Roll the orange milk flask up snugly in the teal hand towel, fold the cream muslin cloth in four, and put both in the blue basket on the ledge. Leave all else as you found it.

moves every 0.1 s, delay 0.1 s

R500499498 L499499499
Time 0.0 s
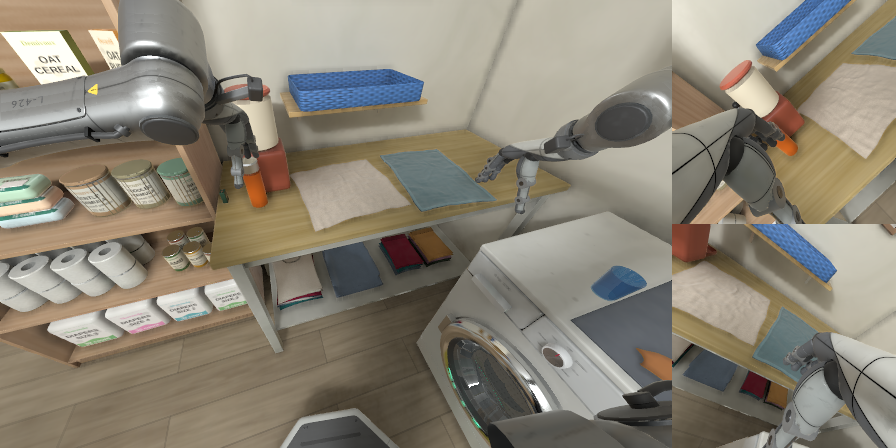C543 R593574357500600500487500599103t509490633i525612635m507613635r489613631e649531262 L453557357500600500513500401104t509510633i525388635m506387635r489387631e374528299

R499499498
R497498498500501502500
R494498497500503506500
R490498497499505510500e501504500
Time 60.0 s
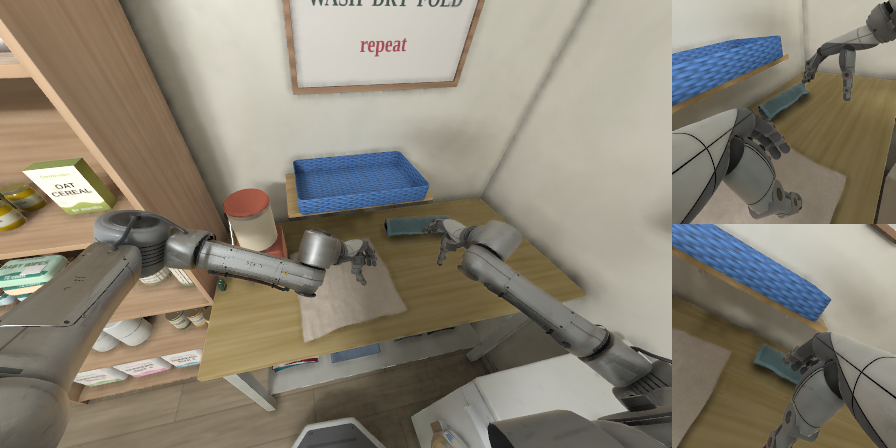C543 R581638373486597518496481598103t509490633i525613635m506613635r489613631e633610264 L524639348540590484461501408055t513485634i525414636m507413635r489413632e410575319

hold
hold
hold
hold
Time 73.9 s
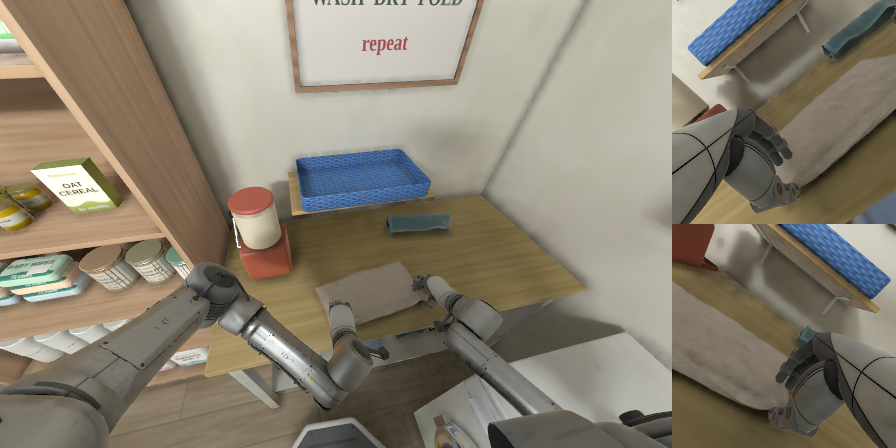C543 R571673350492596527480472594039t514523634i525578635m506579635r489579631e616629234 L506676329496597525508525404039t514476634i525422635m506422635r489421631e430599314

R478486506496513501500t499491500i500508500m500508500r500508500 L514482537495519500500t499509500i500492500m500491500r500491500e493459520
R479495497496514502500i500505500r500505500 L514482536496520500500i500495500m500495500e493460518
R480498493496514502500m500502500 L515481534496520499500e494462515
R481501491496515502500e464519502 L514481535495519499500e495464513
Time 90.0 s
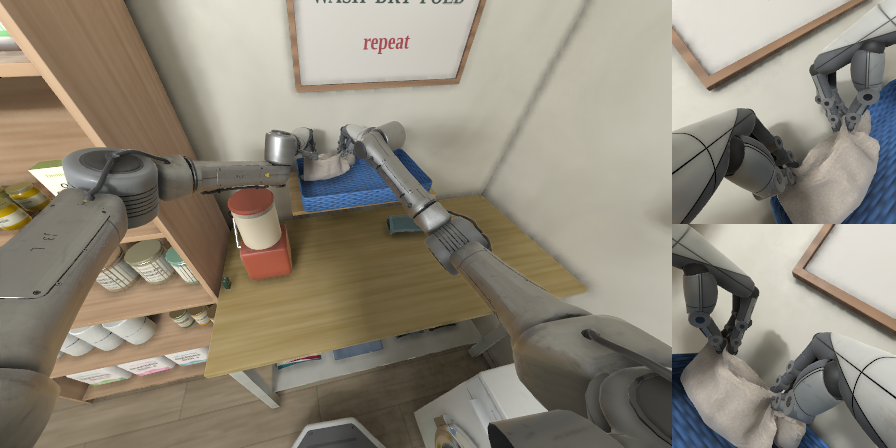C543 R506595442471587540454451574000t517541635i525554636m506555635r489551632e568595329 L478595437512587548485549414000t517458634i527446636m506449635r489449632e412546323

R505528468485499491500t505540479 L506528469483500503500t505463481e510477502
R505527468485499491500t505540479 L505527468483500503500t505463481e511479502
R504524471487500492500t505540479 L505524471485500503500t505463481
R503519476489500493500t505540479 L505519475487500503500t505463481
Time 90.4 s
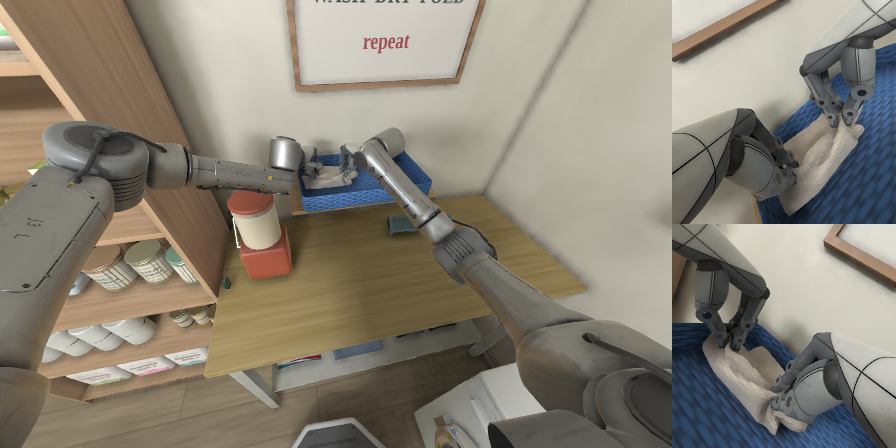C543 R508609427484597520449475582000t517541635i525554636m506555635r489551632e571598326 L480609422508597524484525405000t517458634i527446636m506449635r489449632e414538322

R503515481491500495500t505540479 L503515481490500502500t505463481
R502510487493499496500t505540479 L502510486493500501500t505463481
R501506492t505540479 L501506491496500501500t505463481
Rt505540479 Lt505463481
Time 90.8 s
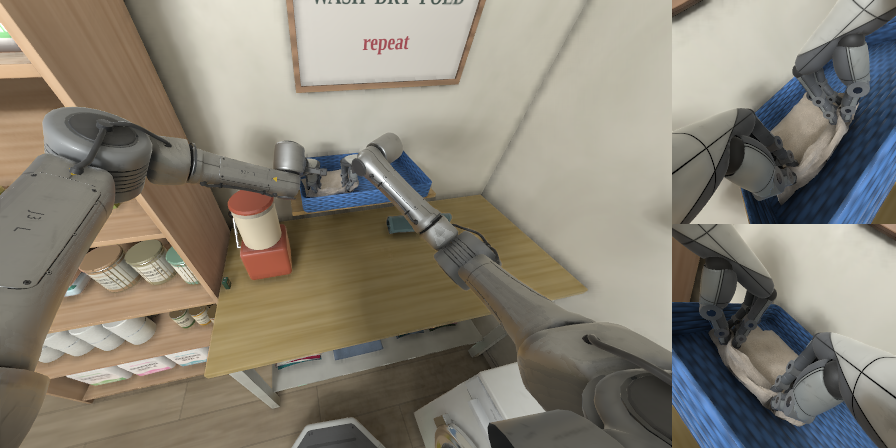C543 R509614422489599510448485584000t517541635i525554636m506555635r489551632e572599325 L482614417507599514483515403000t517458634i527445636m506449635r489449632e416536323

Rt505540479 Lt505463481
Rt505540479 Lt505463481
Rt505540479 Lt505463481
Rt505540479 Lt505463481
Rt505540479 Lt505463481
Rt505540479 L500499498t505463481
Rt505540479 Lt505463481
Rt505540479 Lt505463481
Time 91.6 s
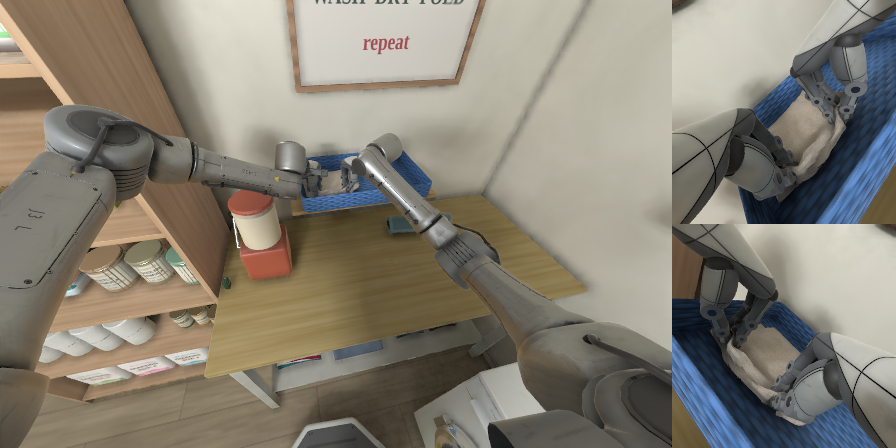C543 R510615422489599510448486584000t517541635i525554636m506555635r489551632e572599325 L482614416506599513483514402000t517458634i527445636m506449635r489449632e417536323

Rt505540479 Lt505463481
Rt505540479 Lt505463481
Rt505538481i494478489m500490494r500501500 Lt504466482i492523489m499510494r500499500
Rt502523490i498492496m501498497r500507500 Lt502479491i495511495m500500498r500493500
Rt500501497i499508499m501510499r500518502 Lt499500498i499492500m500488499r500482502
Rt498490500i500515500m500513500r500518500 Lt498511500i499487500m501482500r500482500
Rt498486501i500517500m500515501 Lt497515501i499483500m501481501
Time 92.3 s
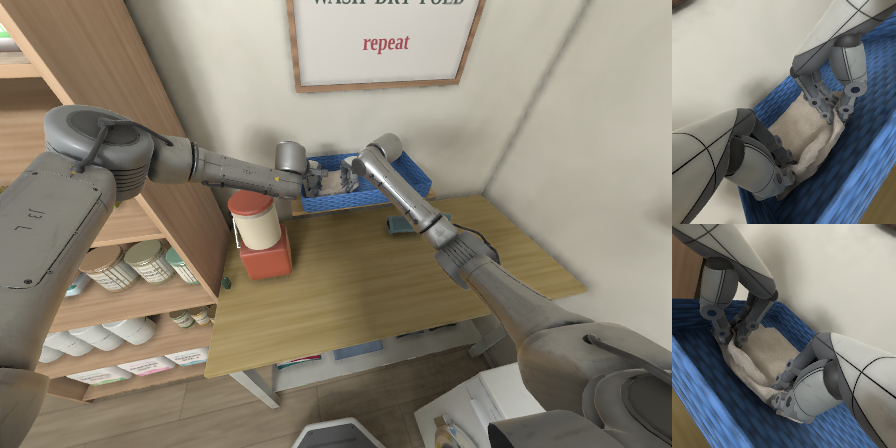C543 R510615422489599510448486584000t517543633i525558635m507560634r489563633e572599325 L482615416506599513483514402000t518456632i526440636m506443634r489437633e417536323

Ri500513500m500509501 Li499488499
Rt499495501i500504500 Lt499505501i500496499m500496501
Rt500499500m500499500 Li500501499
R499499497499501499500t500499500i499500500m500501500r500503500 L500499497498500500500t500501500i500499500m500499500r500497500
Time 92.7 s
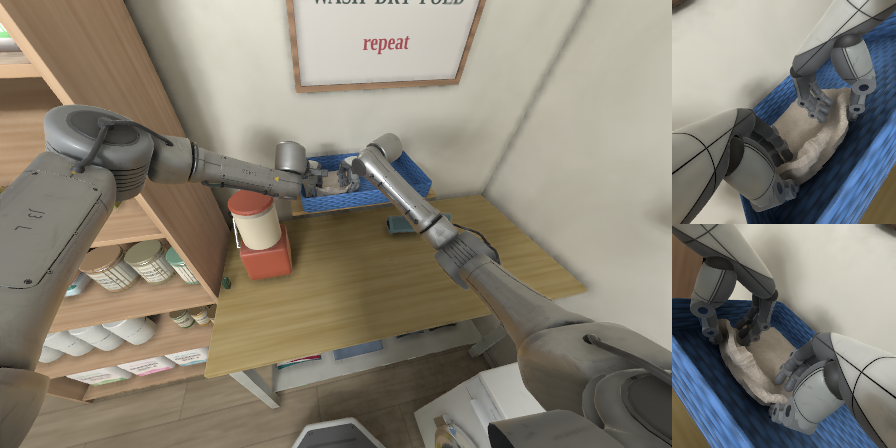C543 R510615422489599510448486584026t515529635i525572635m507572635r489571632e572599325 L482615416506599513483514402026t515471634i525428635m507428635r489429632e417536323

R499500495496501497500t500498500i500502500m500502500 L500500495495500501500t500502500m500498500
R500499492492500495500i500502500r500503500 L501499492492500502500r500497500
R501495489489499494500 L502495489488500502500e524479501
R501486488491500494500 L503486488489500502500e522477500
